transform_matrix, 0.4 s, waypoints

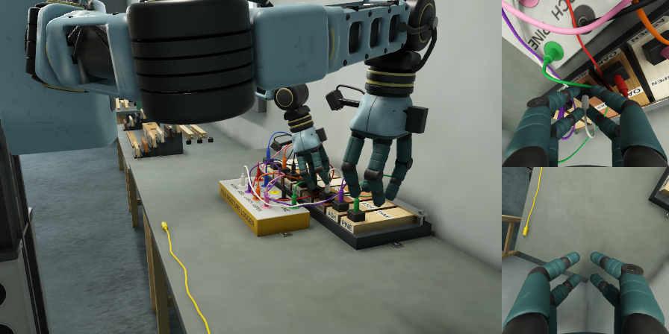R 443 -363 229, -4 8 -100, 91 42 0, 14, tips 19 -15 131, 19 15 131, -19 15 131, -19 -15 131. L 591 52 104, 26 -21 -94, 64 77 0, 14, tips 19 15 131, 19 -15 131, -19 -9 129, -19 9 129. Base. Camera 95 -830 419, 32 91 -27, 94 -34 -2
right matrix: -0.420 0.907 -0.036 0.443 0.903 0.421 0.080 -0.363 0.088 0.001 -0.996 0.229; gripper: 0.014; thumb: 0.019 -0.015 0.131; index: 0.019 0.015 0.131; middle: -0.019 0.015 0.131; ring: -0.019 -0.015 0.131
left matrix: -0.722 0.642 0.258 0.591 0.605 0.767 -0.214 0.052 -0.335 0.001 -0.942 0.104; gripper: 0.014; thumb: 0.019 0.015 0.131; index: 0.019 -0.015 0.131; middle: -0.019 -0.009 0.129; ring: -0.019 0.009 0.129
base: 0.000 0.000 0.000

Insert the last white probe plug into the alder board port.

right matrix: -0.420 0.907 -0.039 0.445 0.903 0.421 0.079 -0.363 0.088 -0.002 -0.996 0.228; thumb: 0.019 -0.015 0.132; middle: -0.019 0.016 0.131
left matrix: -0.727 0.641 0.246 0.591 0.607 0.768 -0.206 0.052 -0.321 -0.001 -0.947 0.087; gripper: 0.013; thumb: 0.019 0.015 0.132; middle: -0.022 0.000 0.126; ring: -0.021 0.000 0.126
